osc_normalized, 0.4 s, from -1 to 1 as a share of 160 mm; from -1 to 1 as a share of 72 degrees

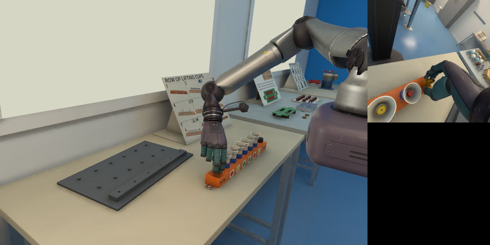R 399 -15 56, 0 0 -100, -58 81 0, 18, tips 13 32 124, 24 65 126, 6 65 124, -9 40 61, -21 40 55. Base. Camera 96 671 418, 51 -81 -29, -84 -55 6

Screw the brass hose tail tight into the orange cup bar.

[-0.002, -0.005, 0.002, 0.005, 0.002, -0.132, 0.46, -0.026, -0.192, 0.068, 0.015, 0.120, 0.025, 0.001, 0.103, 0.032, 0.000, 0.000, 0.015, -0.003, -0.004, 0.010, 0.000, 0.000, 0.000]
